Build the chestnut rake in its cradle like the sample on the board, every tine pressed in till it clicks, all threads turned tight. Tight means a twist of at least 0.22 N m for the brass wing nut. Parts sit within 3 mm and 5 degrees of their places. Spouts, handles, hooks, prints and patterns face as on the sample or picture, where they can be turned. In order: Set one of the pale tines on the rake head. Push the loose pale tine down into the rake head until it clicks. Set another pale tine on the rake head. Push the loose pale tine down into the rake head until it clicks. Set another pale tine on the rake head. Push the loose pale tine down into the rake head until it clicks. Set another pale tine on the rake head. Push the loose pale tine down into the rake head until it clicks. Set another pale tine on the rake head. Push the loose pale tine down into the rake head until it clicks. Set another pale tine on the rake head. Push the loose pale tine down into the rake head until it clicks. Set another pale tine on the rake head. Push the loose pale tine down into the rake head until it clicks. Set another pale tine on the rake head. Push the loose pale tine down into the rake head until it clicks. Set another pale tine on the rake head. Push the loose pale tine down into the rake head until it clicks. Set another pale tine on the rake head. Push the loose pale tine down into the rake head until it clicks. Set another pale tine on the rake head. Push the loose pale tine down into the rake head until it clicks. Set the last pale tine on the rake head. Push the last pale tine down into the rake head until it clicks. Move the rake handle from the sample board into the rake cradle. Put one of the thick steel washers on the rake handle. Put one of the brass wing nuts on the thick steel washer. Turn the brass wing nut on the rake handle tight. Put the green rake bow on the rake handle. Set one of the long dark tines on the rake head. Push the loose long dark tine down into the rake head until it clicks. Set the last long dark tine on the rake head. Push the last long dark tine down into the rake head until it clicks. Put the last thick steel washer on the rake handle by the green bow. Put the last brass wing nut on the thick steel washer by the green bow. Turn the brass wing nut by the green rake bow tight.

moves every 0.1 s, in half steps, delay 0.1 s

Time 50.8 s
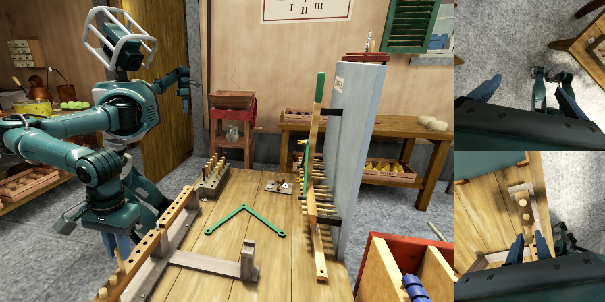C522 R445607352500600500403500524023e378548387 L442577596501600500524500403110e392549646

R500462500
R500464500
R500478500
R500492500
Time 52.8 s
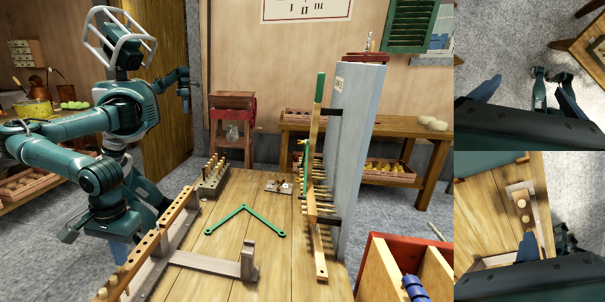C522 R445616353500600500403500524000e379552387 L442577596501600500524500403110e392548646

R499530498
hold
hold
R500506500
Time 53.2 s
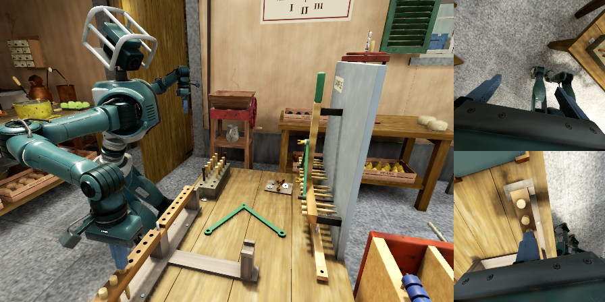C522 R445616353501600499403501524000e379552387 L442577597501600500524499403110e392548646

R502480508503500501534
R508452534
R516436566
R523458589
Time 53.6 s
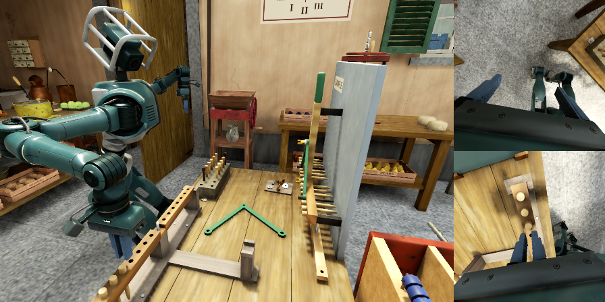C522 R447608360501600500403500524020e377549388 L442577596501600500524500403110e392548646

R525486602e493498504
R526498608e500504500
R527500610500500500500e509502495
R528500609e520500490
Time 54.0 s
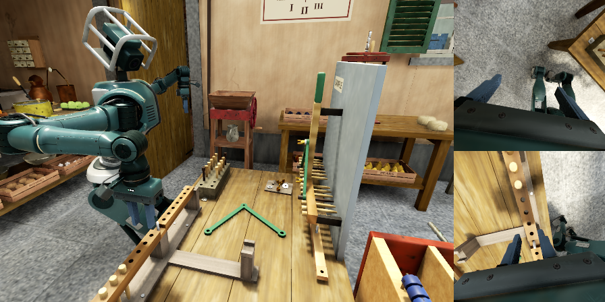C522 R453606385500600499403500524034e377548388 L442577596501600500524500403110e392549646

R527500607e531500486
R527500607e543500483
R526500608e555502481
R527500610e565502478
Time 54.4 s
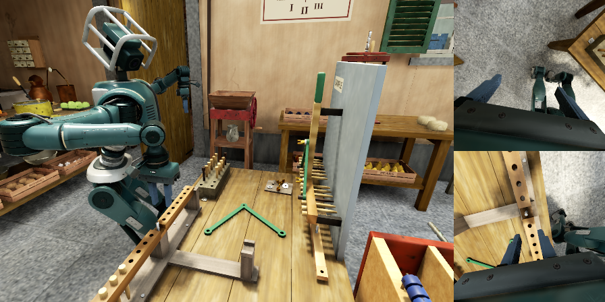C522 R458606405500600499403500524034e385548385 L442577596501600500524500403110e392549646

R527500610e580506477
R527500607e595508479
R527502607e611510484
R528502609
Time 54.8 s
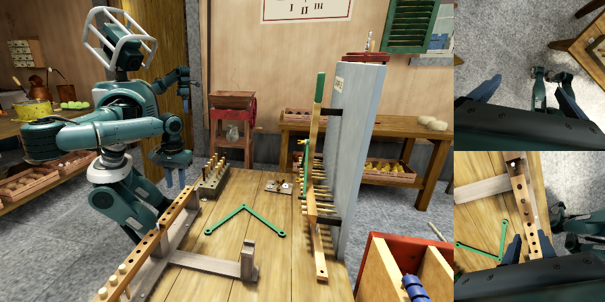C522 R463606429500600500403500524034e406550380 L442577596501600500524500403110e392548646

R527500607
R526500608
R526500608
R528500609
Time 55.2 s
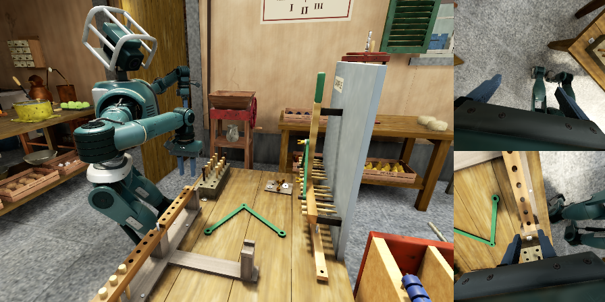C522 R469606452500600500403500524034e436552384 L442577596501600500524500403110e392548646

R528500609
R527500610
R527500610e616504587
R526500608e602502599
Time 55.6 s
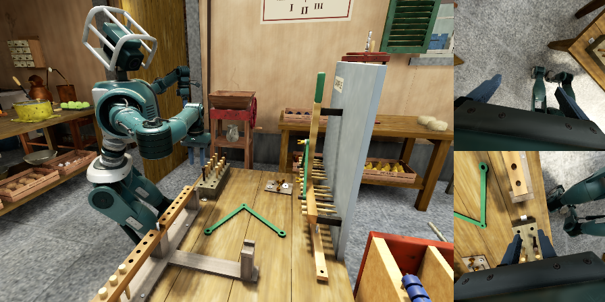C522 R475606475500600500403500524034e464555401 L442577596501600500524500403110e392549646

R526502604
R520512588
R516526566
R511540539
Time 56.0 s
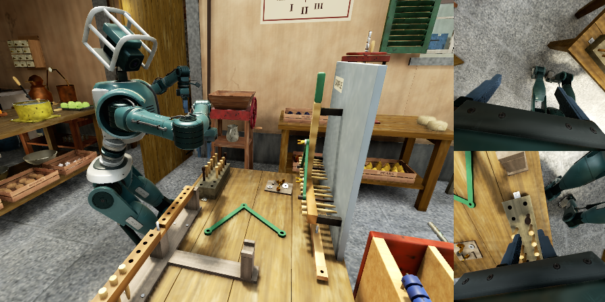C522 R479610495500600500403500524034e478557419 L442577596501600500524500403110e392549646

R505546518
R500530504
hold
R500500500
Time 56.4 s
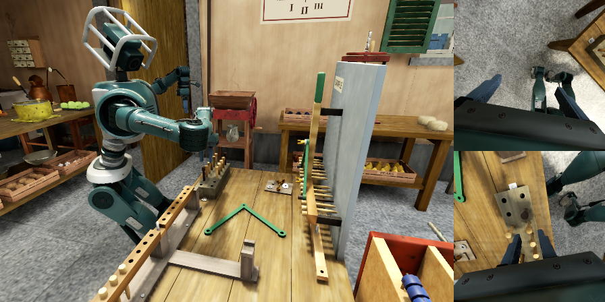C522 R479615496500600500403500524034e479560421 L442577596501600500524500403110e392549646

hold
hold
R502518499
R502534499
R499542498
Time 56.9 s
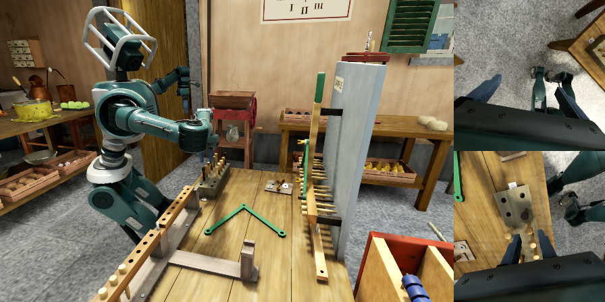C522 R480619496500600500403500524034e479562421 L442577596501600500524500403110e392549646

R499540498
R500524500
R500508500
hold
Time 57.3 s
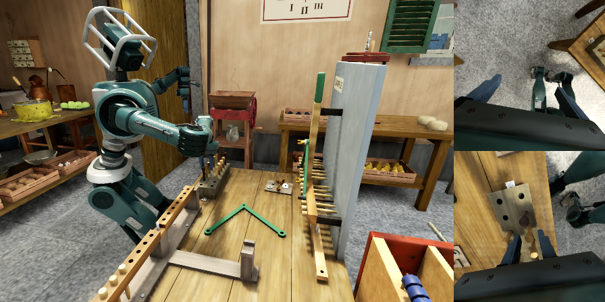C522 R480624496500600500403500524034e479564421 L442577596501600500524500403110e392549646

R500500500500500500466
hold
hold
hold
hold
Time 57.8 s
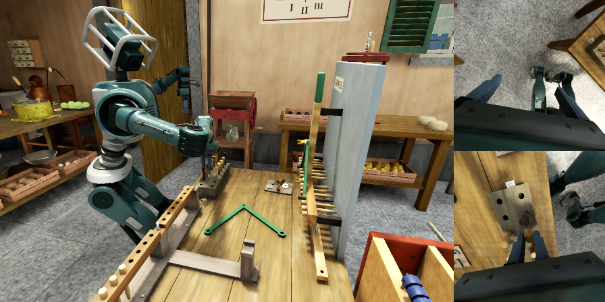C522 R480624496500600500403500524015e479564421 L442577596501600500524500403110e392549646

hold
R500496500
R500476500
R500448500
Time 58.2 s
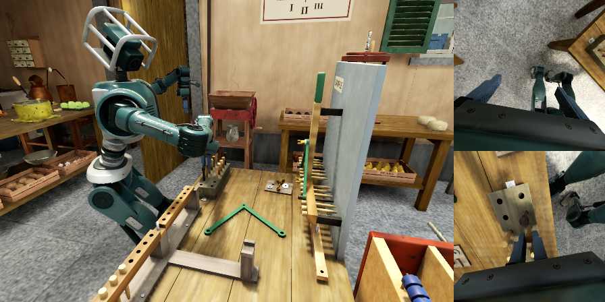C522 R480622496500600500403500524014e479564420 L442577596501600500524500403110e392549646

R500418500e505456502
R499400498
R495396487
R491402469
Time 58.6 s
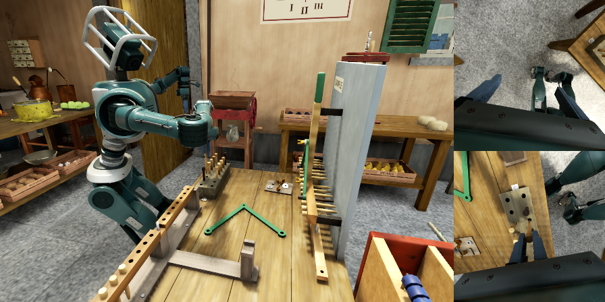C522 R479600494501600501403500524014e479554419 L442577596501600500524500403110e392548646

R486420442
R481446418
R475474403
R474492396
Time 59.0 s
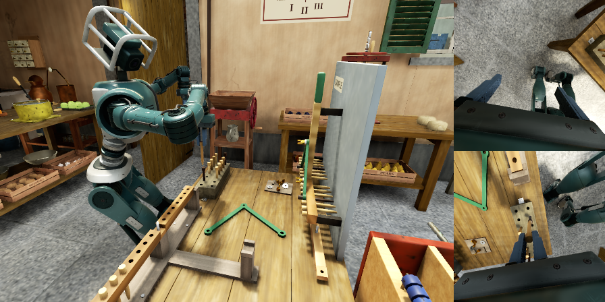C522 R476590479501600501403501524014e468549405 L442577596501600500524500403110e392548646

R473500393
R474500392
R473500395
R473500395
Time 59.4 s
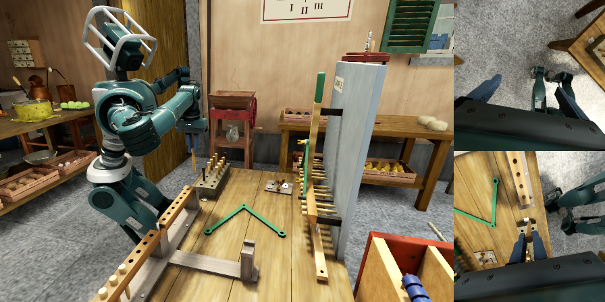C522 R470590456501600501403500524014e443550387 L442577596501600500524500403110e392548646

R474500392
R474500392e364506470
R475500394e370512483
R473500395e376512498
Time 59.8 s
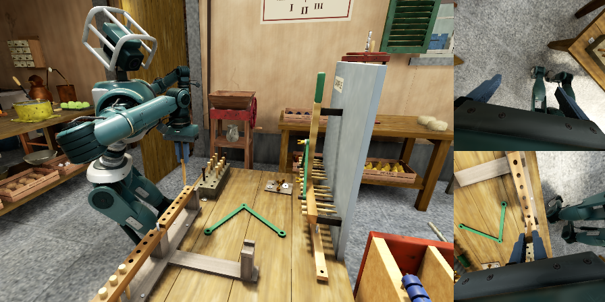C522 R464590430500600501403500524014e414552380 L442577596501600500524500403110e392549646

R473502395e386502506
R474502392e390478518
R474500392e404470522
R474498392e420480523
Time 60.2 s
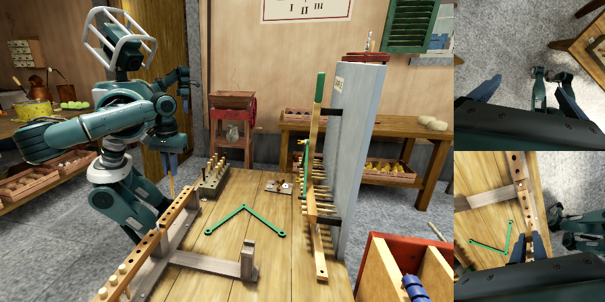C522 R459590410500600500403500525014e390549383 L442577596501600500524500403110e392549646

R475498394e443496520
R475500394
R474500396
R474502396
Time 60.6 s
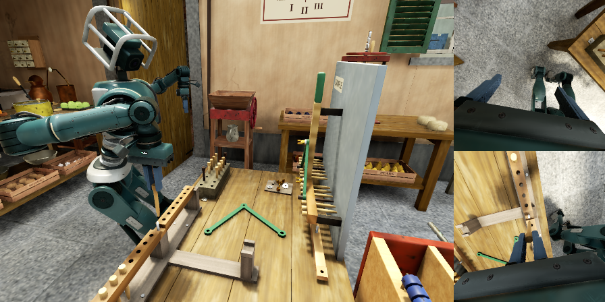C522 R453590385500600500403500524014e379548387 L442577596501600500524500403110e392548646

R477504402e489506505
R479506414
R486518437
R492528462
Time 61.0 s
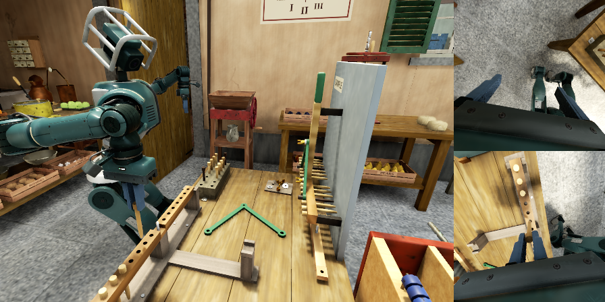C522 R449591369500600500403500524014e377549388 L442577596501600500524500403110e392549646

R495522482
R499508494
hold
R501500502
hold
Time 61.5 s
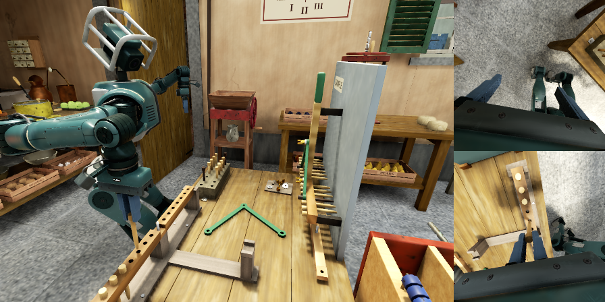C522 R449594367500600500403500524014e377549388 L442577596501600500524500403110e392549646

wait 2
R501510502
R499520503
R499524503
R500526500
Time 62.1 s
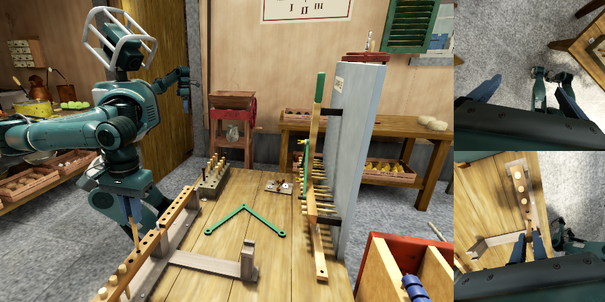C522 R449598367500600500403500524014e376550388 L442577596501600500524500403110e392549646

R500532500
R500538500
R500538500e497514499
R500534500500500500510
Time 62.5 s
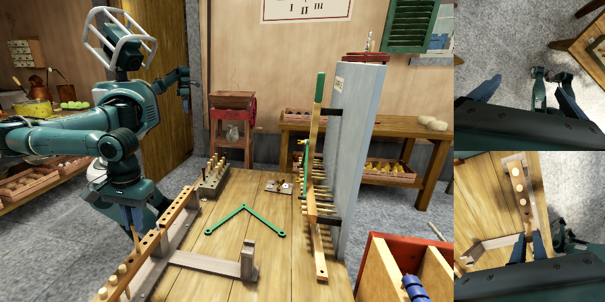C522 R449605367500600500403500524014e376551388 L442577596501600500524500403110e392548646

R500522500500500500509
R500508500
hold
R500496500
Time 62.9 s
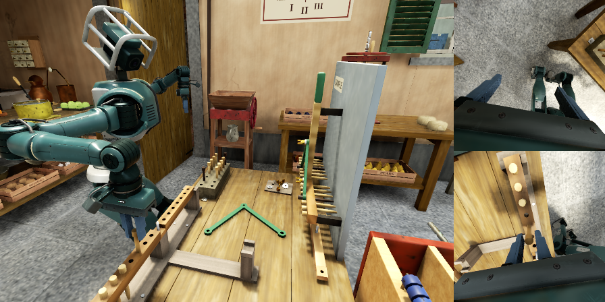C522 R449608367500600500403500524023e376552388 L442577596501600500524500403110e392548646

R500484500
R500470500
R500464500
R500464500
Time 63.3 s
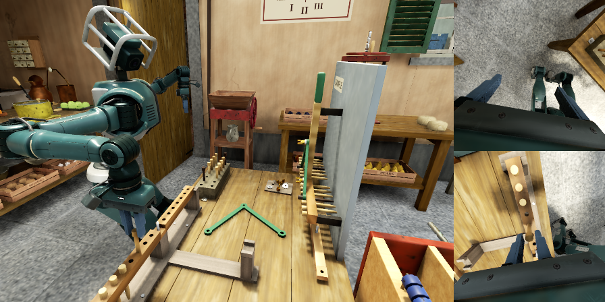C522 R449603367500600500403500524023e376550388 L442577596501600500524500403110e392548646

R500478500
R500492500
hold
R500500500500500500477
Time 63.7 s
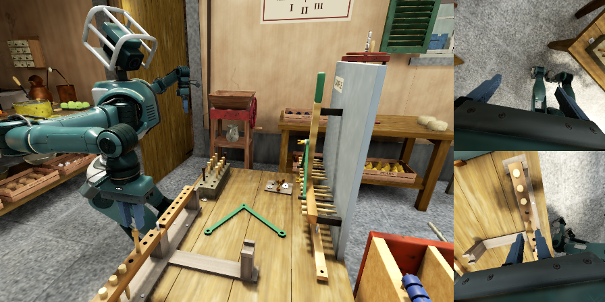C522 R449600367500600500403500524023e376550388 L442577596501600500524500403110e392548646

hold
hold
hold
R500504500
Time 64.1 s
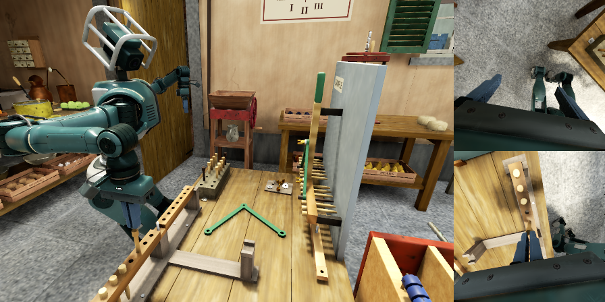C522 R449600367500600500403500524000e376550388 L442577596501600500524500403110e392548646

R500522500e502510499
R500540500e497516499
R500552500
R500558500
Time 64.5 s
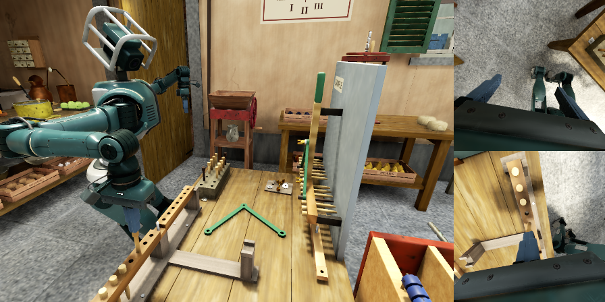C522 R449605367500600500403500524000e376552388 L442577596501600500524500403110e392548646

R500564500
R500562500
R500552500e500516500
R500540500
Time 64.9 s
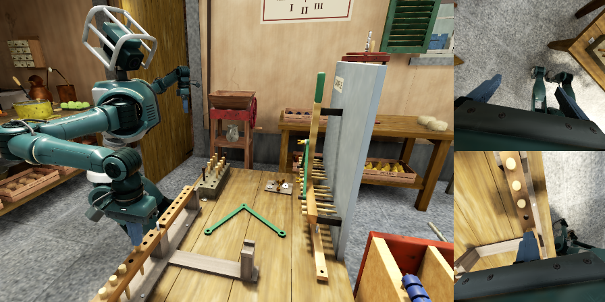C522 R449616368500600499403501524000e376553388 L442577596501600500524500403110e392548646

R500530500
hold
hold
hold
R501506502
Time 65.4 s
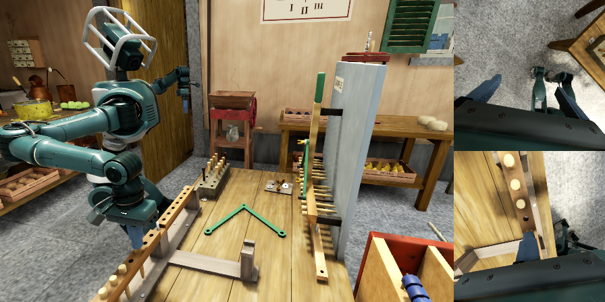C522 R449616368501600499403501524000e376554388 L442577596501600500524499403110e392548646

R504480507503500501534
R512452532
R521436563e503494496
R530458586
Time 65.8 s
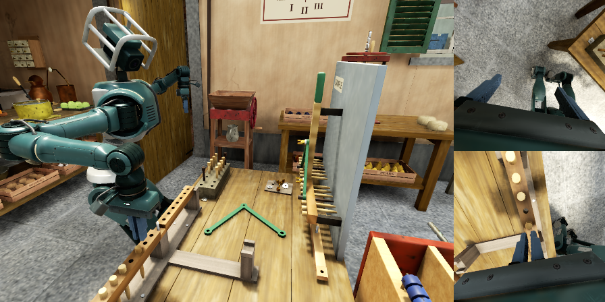C522 R452607377501600500403501524021e377552388 L442577596501600500524500403110e392549646

R535486596
R535500601
R535500604e545502482
R535500604e553508480
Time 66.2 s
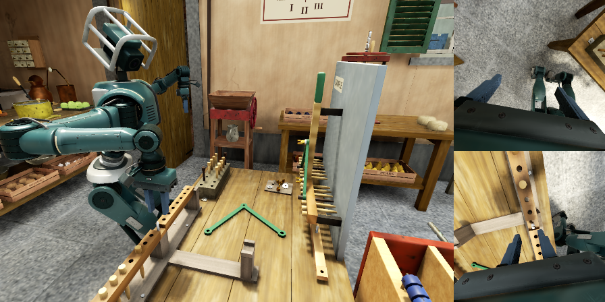C522 R459606398500600499403500524034e384551385 L442577596501600500524500403110e392548646

R536500603
R536500603
R536500603
R536502603
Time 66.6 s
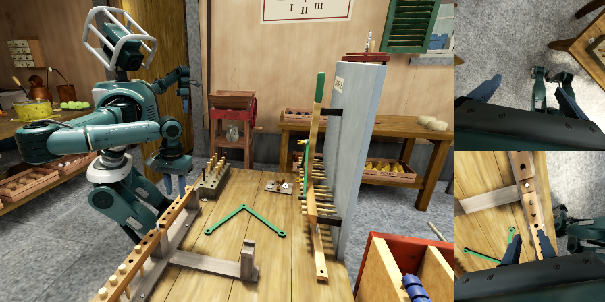C522 R467606421500600500403500524034e400551381 L442577596501600500524500403110e392548646

R536502603
R536500603
R536500603
R536500603
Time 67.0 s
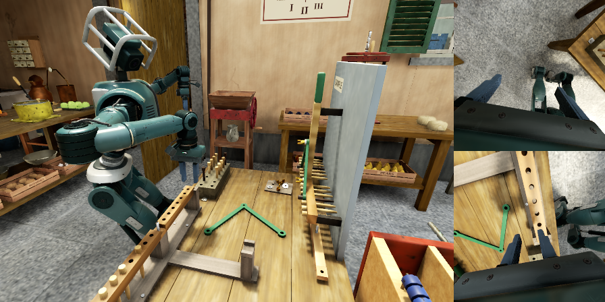C522 R473606440500600500403500524034e426552381 L442577596501600500524500403110e392548646

R536500603
R535500604e626502550
R536500603e621498562
R536500603
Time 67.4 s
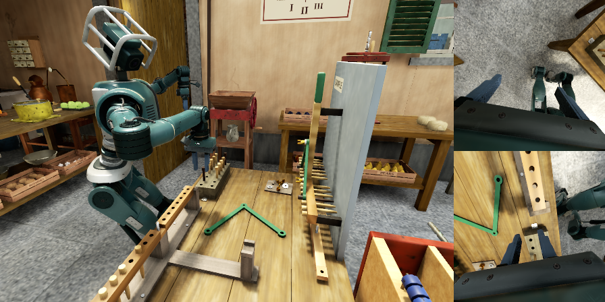C522 R481606462500600500403500524034e453552392 L442577596501600500524500403110e392548646

R535500604
R535500604
R535502599
R529512584
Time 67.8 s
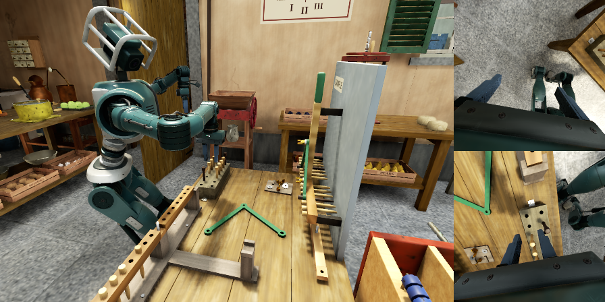C522 R489607486500600500403500524034e473553410 L442577596501600500524500403110e392548646

R523524562
R514538536
R505544515e508512516
R502532504
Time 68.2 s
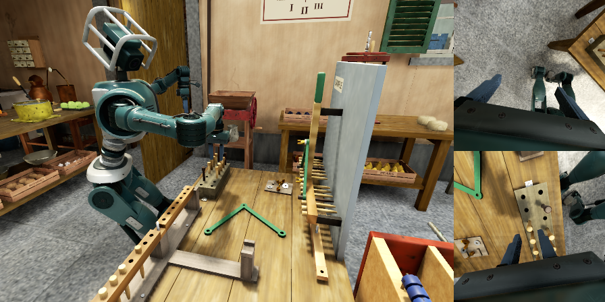C522 R492613493500600500403500524034e478556419 L442577596501600500524500403110e392548646

hold
R500500500
hold
hold
hold
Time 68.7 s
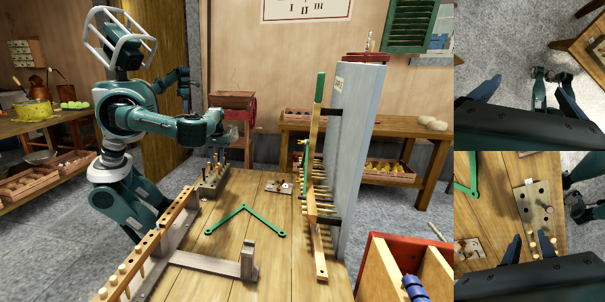C522 R492615493500600500403500524034e478556419 L442577596501600500524500403110e392548646

R500516500
R500534500
R500544500
R500540500
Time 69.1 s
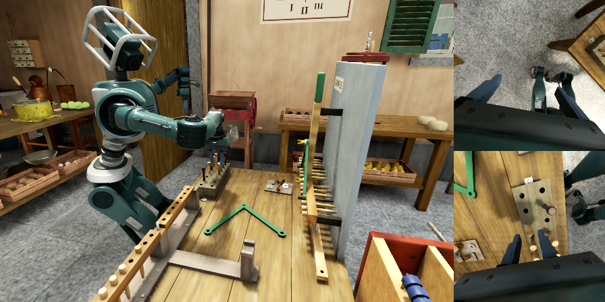C522 R492621493500600500403500524034e478559419 L442577596501600500524500403110e392548646

R500524500
hold
hold
R500500500500500500466
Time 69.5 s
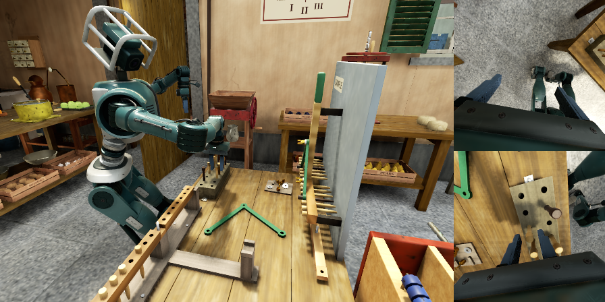C522 R492624493500600500403500524034e478560419 L442577596501600500524500403110e392548646

hold
hold
hold
hold
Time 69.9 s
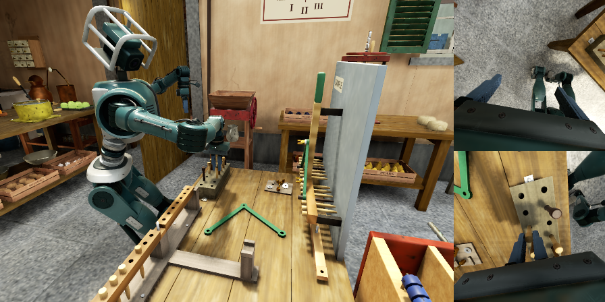C522 R492624493500600500403500524014e478560419 L442577596501600500524500403110e392548646

hold
R500496500
R500474500
R500446500
R500416500
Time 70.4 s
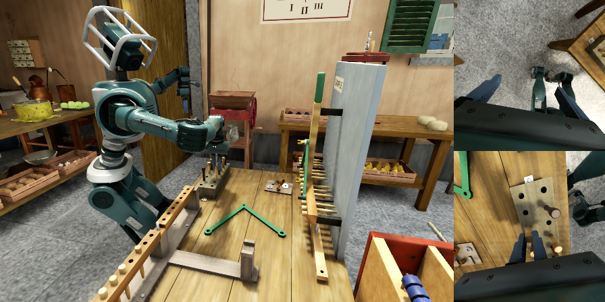C522 R492620493500600500403500524014e478558419 L442577596501600500524500403110e392548646

R498398496
R494392483
R487400466
R478424439
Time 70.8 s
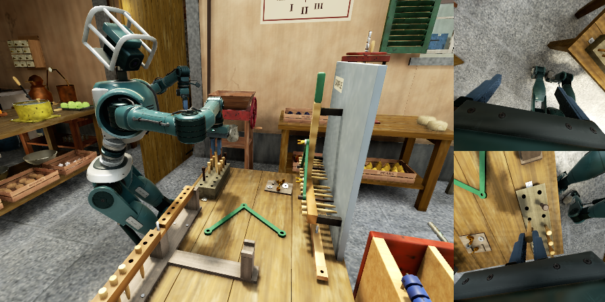C522 R491599491501600501403501524014e476549415 L442577596501600500524500403110e392548646

R470452414e442480426
R465476399e424494413
R463492396e412504415
R462502394
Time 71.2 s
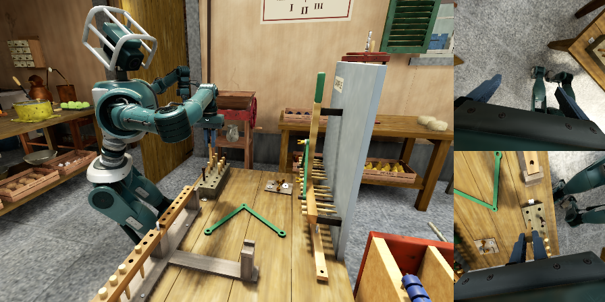C522 R484589472501600501403501524014e461547398 L442577596501600500524500403110e392548646

R462502394
R462500394
R464500393
R464500393
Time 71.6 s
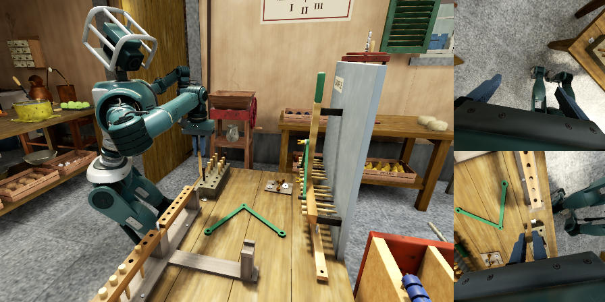C522 R475589447501600501403501524014e436551384 L442577596501600500524500403110e392548646

R462500394
R462502394e376520486
R462502394
R464500395e387500503
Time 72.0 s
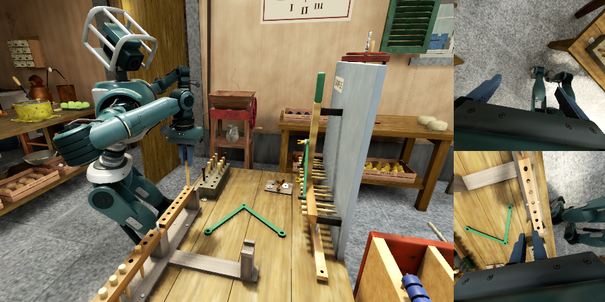C522 R467590424501600501403500524014e409554380 L442577596501600500524500403110e392549646

R464500393e392478512
R462500394e401464521
R462500394e410456526
R464500393e426460526
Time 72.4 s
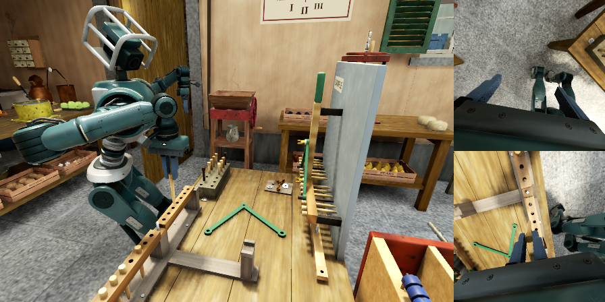C522 R460590404500600501403500525014e387548384 L442577596501600500524500403110e392548646

R464498395e446478523
R466500403e463496516
R469506413e472504512
R476520436
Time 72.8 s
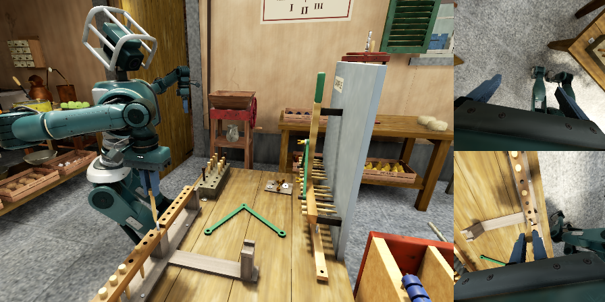C522 R452590380500600500403500525014e378545388 L442577596501600500524500403110e392548646

R486530460
R495522482
R498508496
hold
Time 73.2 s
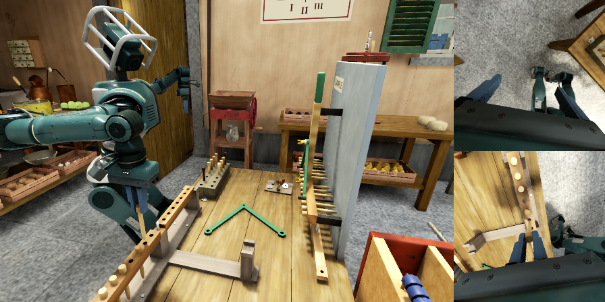C522 R451594375500600500403500524014e376546389 L442577596501600500524500403110e392548646

R500500500
hold
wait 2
R500510500
R500520500
